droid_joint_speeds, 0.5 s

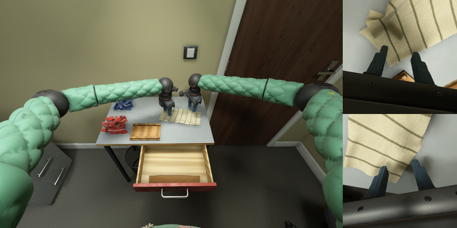R joints 76 35 -95 88 79 -76 -61, 835 -140 854, -2 1 -100, 90 45 -1, 45. L joints 72 29 -89 93 72 -80 10, 791 25 861, 2 -3 -100, -83 -56 0, 45. Torso joints 757. Base. Head 0 46. Camera 148 -1 1517, 69 0 -73, 0 -100 0

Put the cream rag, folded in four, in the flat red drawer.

[0.01, -0.07, -0.01, -0.06, 0.02, 0.00, -0.60, 0.59, -0.04, -0.04, 0.02, 0.07, -0.11, -0.01, 0.65, 0.59, 0.000, 0.000, 0.000, 0.000, 0.00, 0.00]
